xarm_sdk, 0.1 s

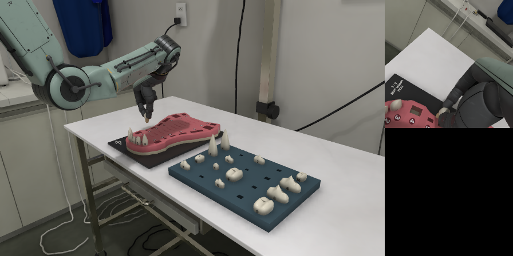R 517 273 867, 0 0 -100, -12 99 0, 0, tips 19 43 148, 22 69 150, 8 53 78, -13 51 69. Camera 138 -660 1209, 48 79 -38, 85 -53 -3
arm.set_servo_cartesian([517.4, 273.3, 866.6, -179.9, -0.2, -173.2])
arm.set_gripper_position(0)
arm.move_thumb(18.8, 42.9, 148.4)
arm.move_index(21.5, 69.4, 149.7)
arm.move_middle(8.3, 53.0, 78.5)
arm.move_ring(-13.3, 51.0, 69.4)

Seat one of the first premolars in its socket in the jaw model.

arm.set_servo_cartesian([516.4, 273.3, 860.5, -180.4, -0.3, -174.2])
arm.move_thumb(20.0, 49.4, 146.7)
arm.move_index(22.4, 64.1, 148.3)
arm.move_middle(8.2, 52.4, 78.7)
arm.move_ring(-13.2, 50.3, 69.4)
